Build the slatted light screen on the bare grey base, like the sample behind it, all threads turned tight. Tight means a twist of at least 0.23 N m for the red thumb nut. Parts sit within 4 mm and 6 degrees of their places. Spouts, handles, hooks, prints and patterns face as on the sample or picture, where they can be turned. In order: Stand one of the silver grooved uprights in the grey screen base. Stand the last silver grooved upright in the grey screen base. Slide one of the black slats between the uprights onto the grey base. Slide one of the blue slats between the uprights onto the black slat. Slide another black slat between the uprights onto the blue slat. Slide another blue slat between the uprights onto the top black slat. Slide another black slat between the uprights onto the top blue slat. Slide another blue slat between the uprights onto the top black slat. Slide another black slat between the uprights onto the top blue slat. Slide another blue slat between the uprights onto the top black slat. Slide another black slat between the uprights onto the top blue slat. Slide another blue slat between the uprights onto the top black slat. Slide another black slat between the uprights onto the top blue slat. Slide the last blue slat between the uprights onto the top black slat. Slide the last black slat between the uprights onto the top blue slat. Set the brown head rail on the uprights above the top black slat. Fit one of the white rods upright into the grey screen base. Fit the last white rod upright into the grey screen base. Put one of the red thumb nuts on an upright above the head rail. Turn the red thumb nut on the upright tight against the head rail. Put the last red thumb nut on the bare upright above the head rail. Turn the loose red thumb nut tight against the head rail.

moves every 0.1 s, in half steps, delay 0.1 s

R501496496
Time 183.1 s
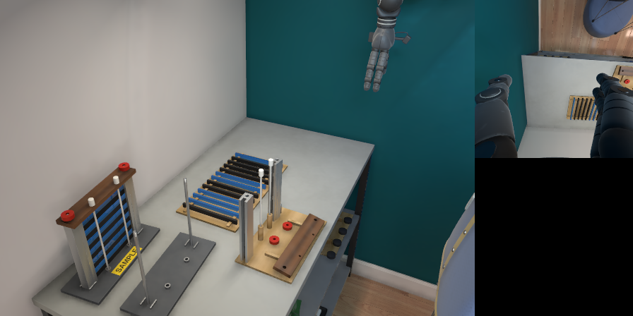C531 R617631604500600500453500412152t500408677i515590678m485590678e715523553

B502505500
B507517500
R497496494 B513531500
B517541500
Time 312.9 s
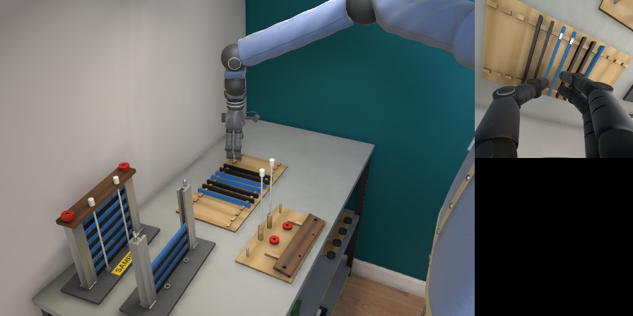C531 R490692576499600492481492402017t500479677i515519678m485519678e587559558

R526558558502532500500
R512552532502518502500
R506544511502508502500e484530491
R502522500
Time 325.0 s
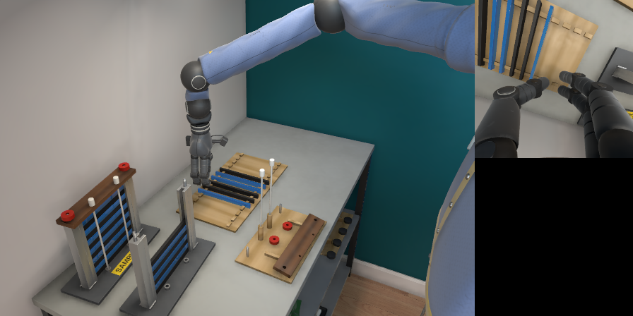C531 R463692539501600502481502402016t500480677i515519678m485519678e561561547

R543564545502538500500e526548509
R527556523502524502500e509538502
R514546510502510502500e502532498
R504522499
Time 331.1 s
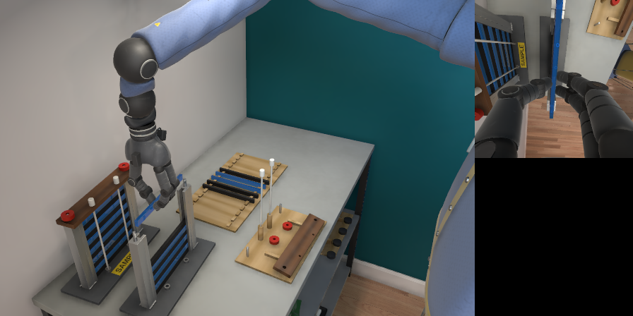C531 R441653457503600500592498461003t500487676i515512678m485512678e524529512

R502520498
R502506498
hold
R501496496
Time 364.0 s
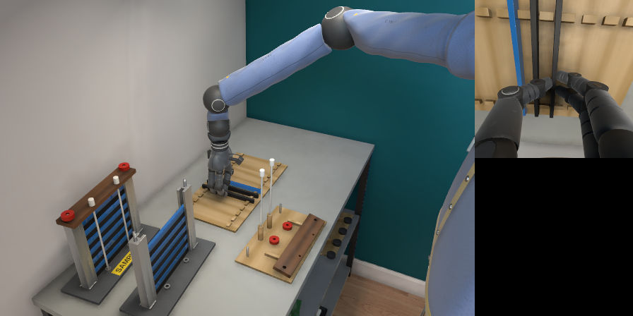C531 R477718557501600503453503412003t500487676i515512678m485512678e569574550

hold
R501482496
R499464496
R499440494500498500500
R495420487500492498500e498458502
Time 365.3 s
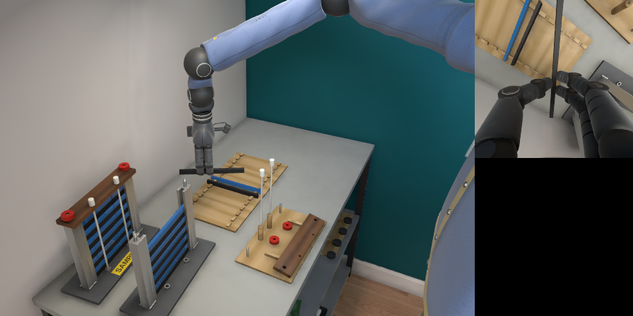C531 R465681536499600502502503400003t500487676i515512678m485512678e562548547

R460426408498444498500e448452465
R463430405498442498500e448448461
R464436399498440498500
R467444394500440498500
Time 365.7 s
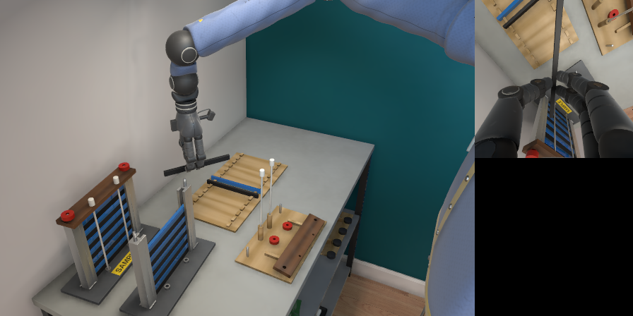C531 R456665517500600501543501410003t500487676i515512678m485512678e553536540

R467446392500442498500
R469450390498444498500
R472458387498452498500e447470447
R474462385498462498500e447474445
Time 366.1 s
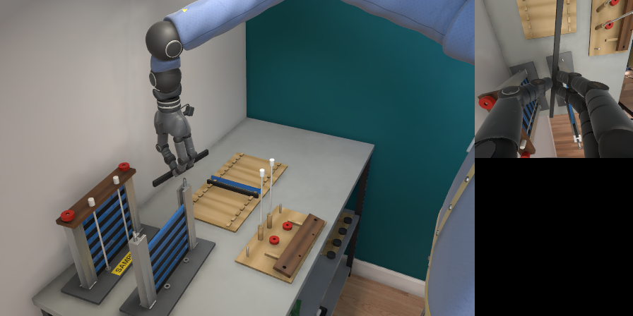C531 R448652492501600500581499441003t500487676i515512678m485512678e542527530

R477472382498474498500e444484444
R480482384500484498500e444496444
R483496401500492500500e452504450
R487512423498496500500
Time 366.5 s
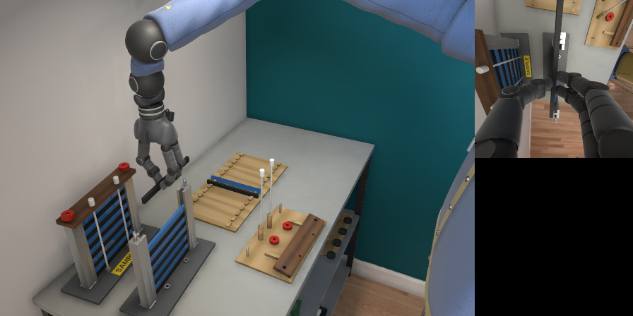C531 R443646468502600500591498459003t500487676i515512678m485512678e530522517

R493530452
R499542476
R500546492500500500500
R499540496
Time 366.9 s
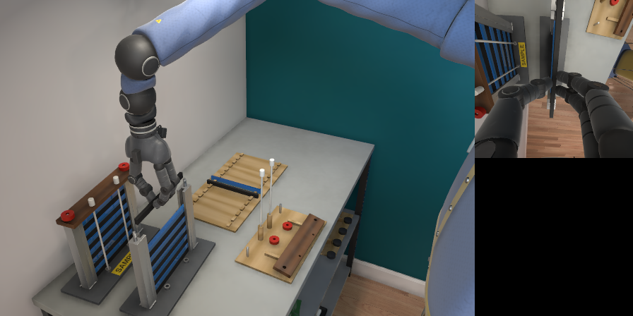C531 R441652457502600499592498461003t500487676i515512678m485512678e524526512

R501522496
R501504496
hold
hold
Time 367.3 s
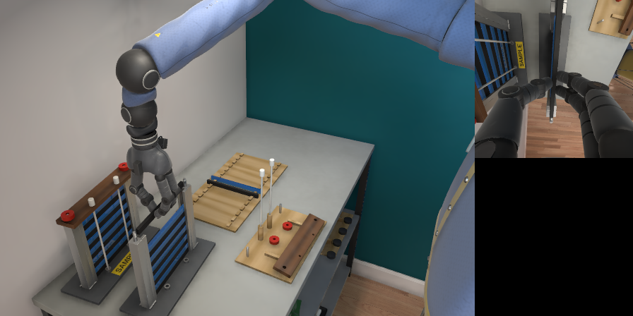C531 R440658456502600499592498461003t500487676i515512678m485512678e523530512

R502502498
R502506500500498502500
R502510500
R502510498
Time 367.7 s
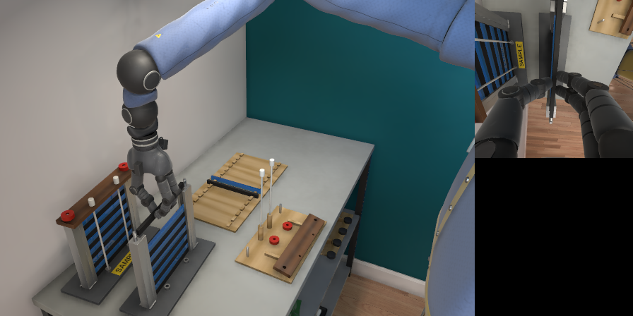C531 R441659457502600499592498462003t500487676i515512678m485512678e523531512

R501510496
R501512496
R501526496
R500540498
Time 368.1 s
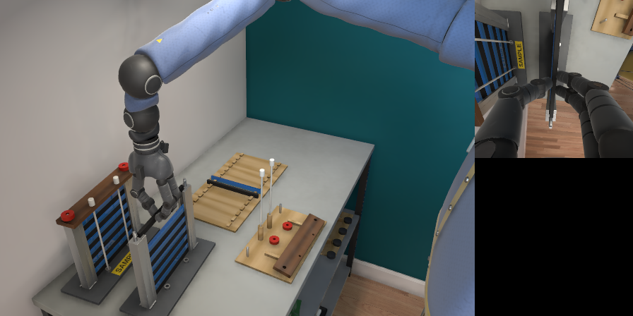C531 R441662457501600499593498462003t500487676i515512678m485512678e523533512

R500544498t500516493i500487494m500486494e489530494
R502538498e491522494
R503530495e493524497
R501520496e496520499
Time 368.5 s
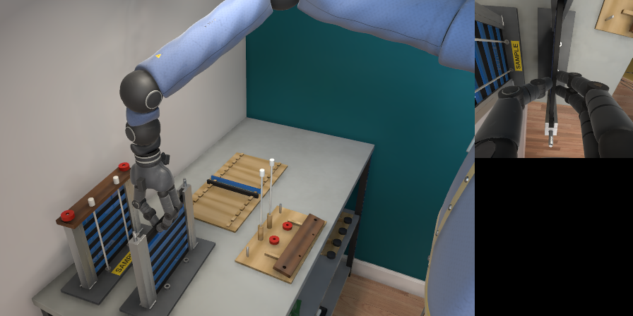C531 R440670457502600499592498462003t500487676i515512678m485512678e521538511

hold
R502500498
hold
hold
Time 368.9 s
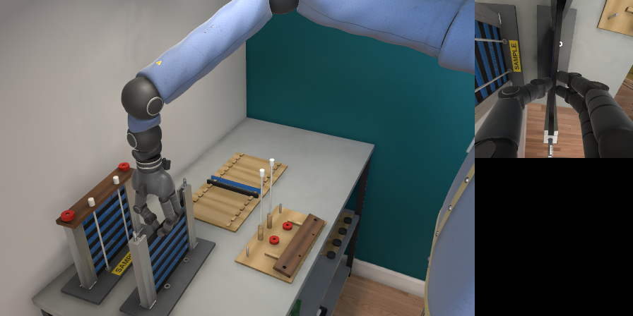C531 R441674457501600499592499462003t500487676i515512678m485512678e521539511

Rt500512495i500490496m500489496
Rt500504499i500497499m500496499
Rt500499500i500501500m500501500
Rt500498500i500502500m500502500
Rt500497500i500503500m500503500
Rt500496500i500504500m500504500
Rt500495500i500504500m500505500
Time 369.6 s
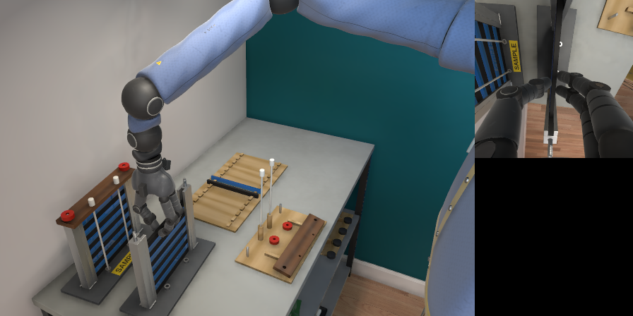C531 R441674457501600499593499462009t500484677i515515678m485515678e521540511

Rt500497500
Rm500502500
hold
R502494498
R502476498
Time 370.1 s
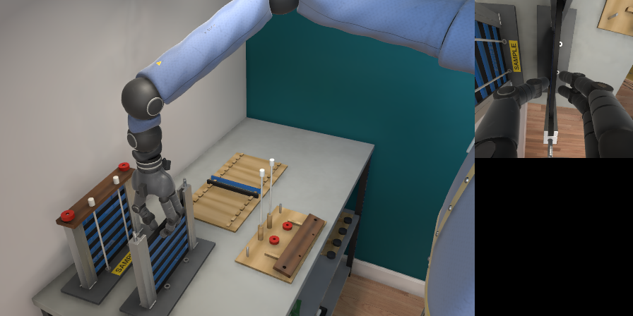C531 R441674457501600499593499462017t500480677i515519678m485519678e521540511

R502452500
R511430512500504500500
R522418530500508498500
R536426560500512498500
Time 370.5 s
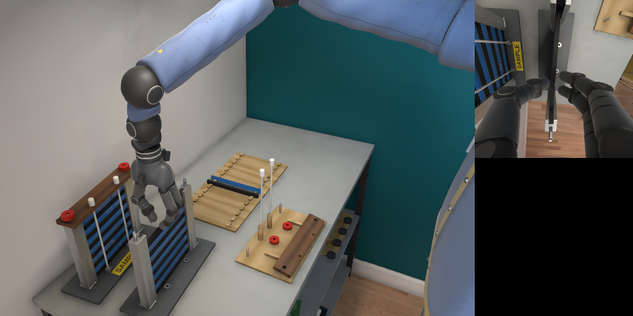C531 R441666458501600499592499461017t500480677i515519678m485519678e523534513

R546440581500516498500e562468555
R553454596500518498500e568472558
R552466598499520496500
R548488601499526496500
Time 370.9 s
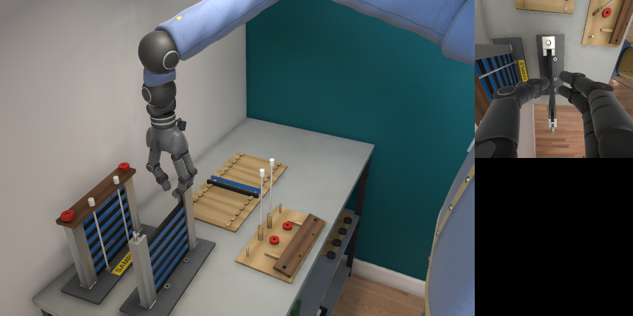C531 R449653472501600499588498453017t500480677i515519678m485519678e537526525

R544510601499528496500
R538532603500530498500e556528548
R534546599500530498500
R534552599500530498500
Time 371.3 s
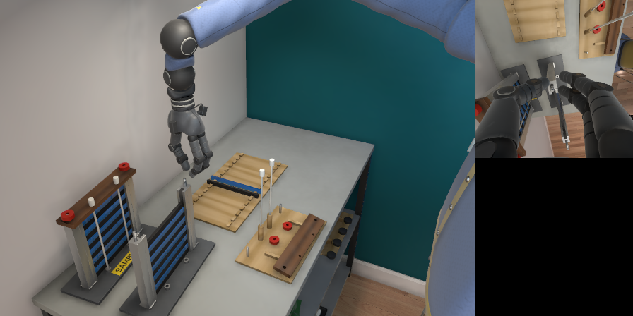C531 R460654497503600497576496435017t500480677i515519678m485519678e551528537

R531554598500532500500
R532556594500536500500
R533556596500540500500e540542529
R532556594502544500500
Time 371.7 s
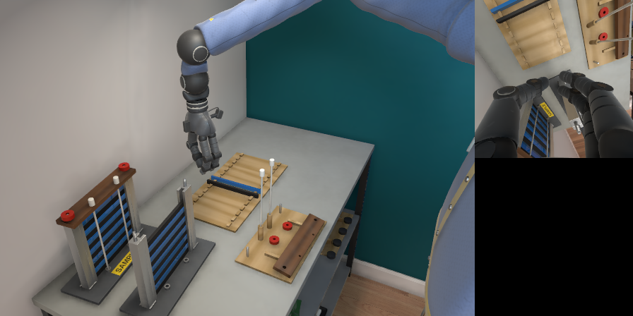C531 R466666518503600495558494418017t500480677i515519678m485519678e561538545

R532556592502548500500
R534560589500552500500
R534562593500558500500
R536562591500560502500
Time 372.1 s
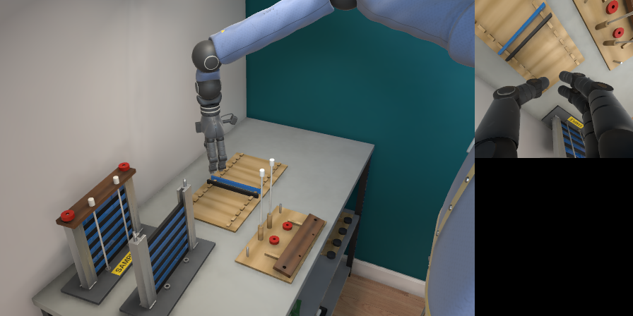C531 R473680539502600494526493404017t500480677i515519678m485519678e570547551

R536560589502560502500e536552516
R536560589502562500500e526548509
R530560584500560500500
R526562570500548502500
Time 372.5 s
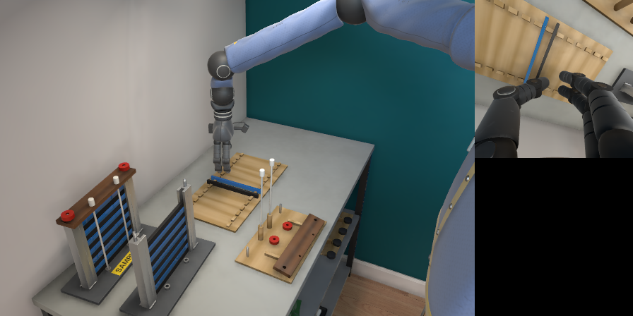C531 R480694559499600493480493402017t500480677i515519678m485519678e578558555

R520560553502536502500
R514552528502522502500
R506540509
R502520500502502502500
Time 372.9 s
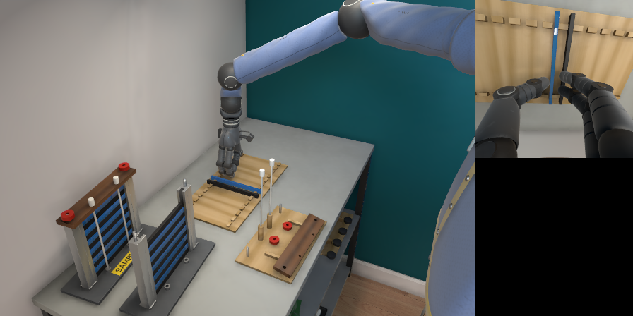C531 R485706571497600493454493411017t500480677i515519678m485519678e581568556

hold
R499496496
hold
R500498498m500499500
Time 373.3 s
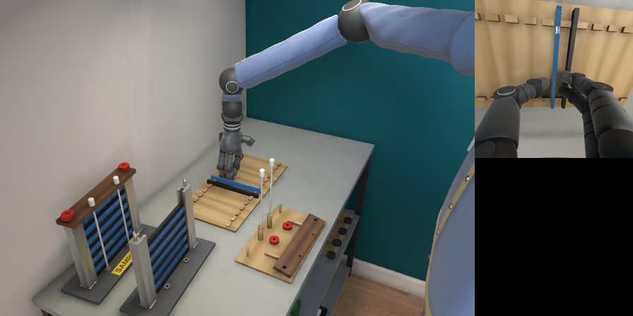C531 R485710572497600494453493412017t500480677i515519678m485519678e582570556

R500508498t500505498i500497499m500496498
R499520496t500502500i500498500m500498500
R501524496t500506498i500496498m500495498
R501520496t500510496i500492497m500491497
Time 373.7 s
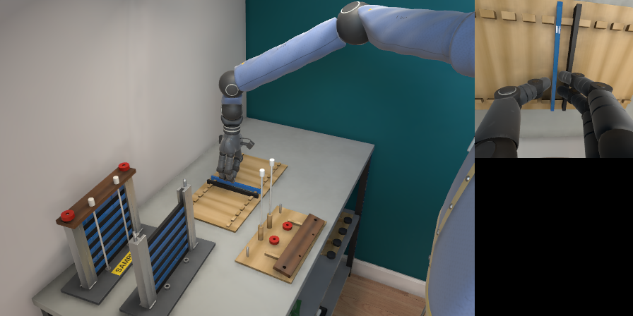C531 R485714572497600494453493412012t500483676i515517678m485517678e581572555

R502516498t500498501i500500501m500501501
R502512498m500504502
R502508498t500493503i500505502
R502506498i500503501m500503501
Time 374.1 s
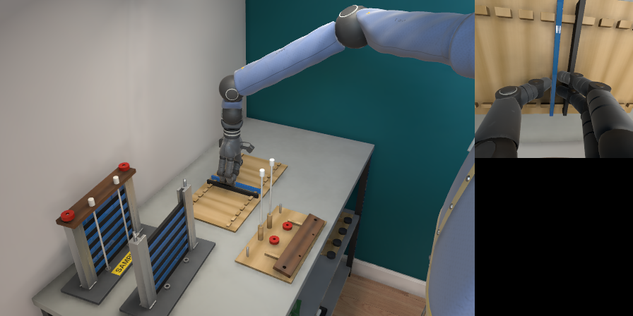C531 R485717572497600494453493412010t500483676i515515678m485515678e580574554

Rm500503501
Ri500503501
Rt500504500i500498501m500498501
Rt500505500i500497501m500496501
Rt500505500i500500501m500499500
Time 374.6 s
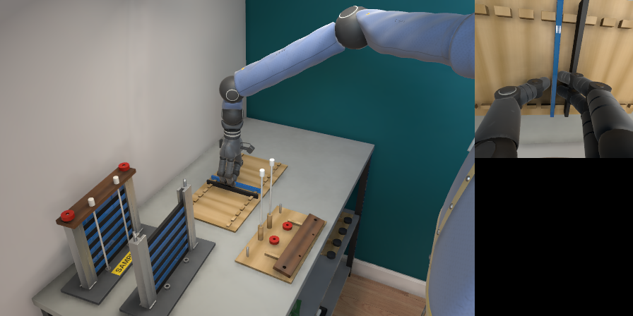C531 R485717572496600494453493412010t500482677i515515678m485515678e580575554

Ri500502500m500502500
Rt500506497i500495498m500495498
Rt500512494i500490496m500489496
Rt500516492i500486494m500485494
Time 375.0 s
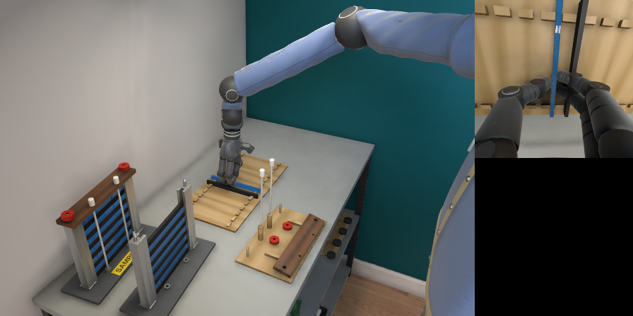C531 R485718572496600494453493412005t500486676i515513678m485513678e579575554

Ri500487495
Rm500487495
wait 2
R502484498e489494498
R501466496
R497438493500498500500
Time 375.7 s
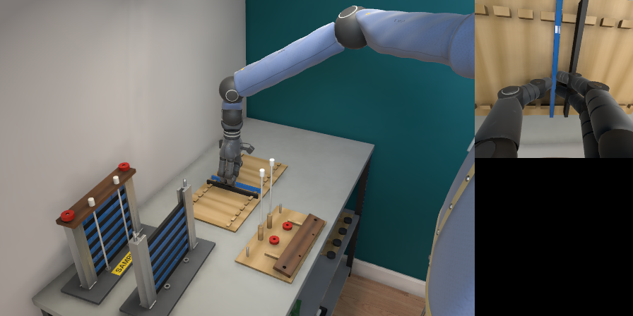C531 R485717572497600494453493412003t500487676i515512677m485512678e579574554

R493420485500492500500
R479414455502478498500
R464420428502462498500e463452487
R452428411502454498500e448456482
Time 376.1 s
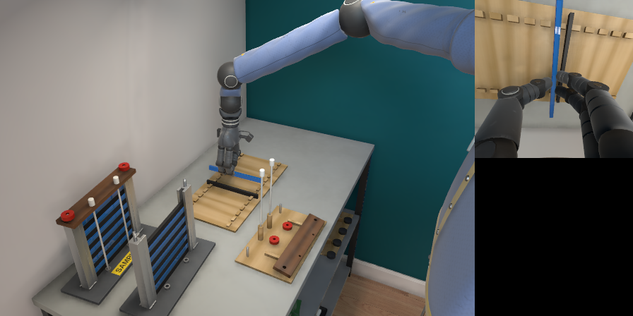C531 R483703568497600494460494409003t500487676i515512677m485512678e581565556

R450430408502452498500e445458480
R454432407502454498500e447456480
R454430407502456500500e449456477
R455432407500458500500e448460473
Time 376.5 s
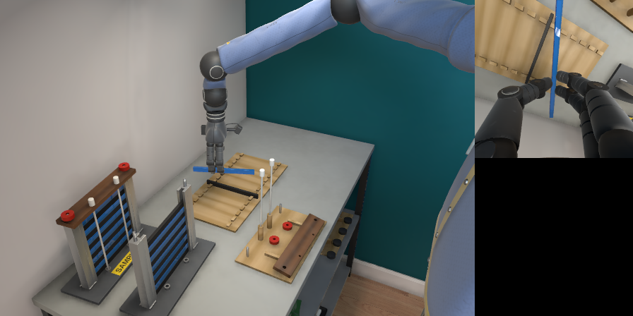C531 R474690552499600495489495401003t500487676i515512677m485512678e572555552

R455434403500460500500e445464470
R457434402502462498500e443464466
R455432405502464500500e442460464
R457436402500466500500e444462462
